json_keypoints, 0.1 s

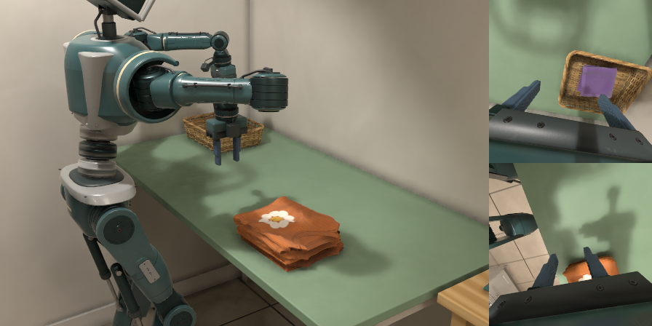R 275 -200 982, 0 0 -100, 100 -1 0, 50. L 551 271 1022, 9 1 -100, 0 100 1, 110. Base. Camera -523 -1552 1579, 50 79 -36, 84 -54 -1
{"right": {"points": [275.2, -200.0, 1101.8, 240.0, -200.0, 981.9, 309.7, -200.3, 981.7]}, "left": {"points": [540.3, 270.4, 1141.0, 551.6, 336.2, 1022.0, 551.4, 206.2, 1021.1]}, "base": [0.0, 0.0, 0.000]}

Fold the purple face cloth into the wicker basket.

{"right": {"points": [275.2, -200.1, 1101.7, 240.1, -200.0, 981.7, 309.8, -200.4, 981.6]}, "left": {"points": [525.3, 242.5, 1147.2, 535.4, 307.6, 1027.6, 535.1, 177.6, 1027.5]}, "base": [-0.2, -0.1, 0.000]}
